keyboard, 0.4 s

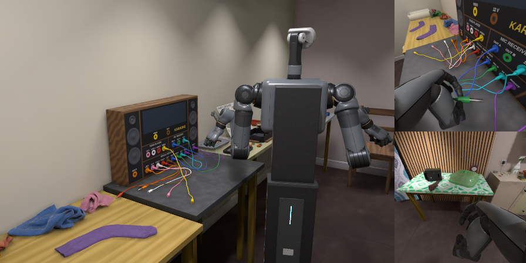R 987 495 1644, 33 84 43, 65 13 -75, 10, tips 17 28 107, 26 65 109, 6 44 75, -13 40 67. L 70 566 1888, -15 87 47, 56 -31 77, 0, tips 15 -34 108, 25 -55 109, 6 -45 63, -14 -43 56. Base. Camera 702, 0 25 97, 100 1 0

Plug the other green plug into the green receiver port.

R> x1 L> a82 r2 s5 k2 q15 j2 thumb 1 -4 -2 index 0 4 -3
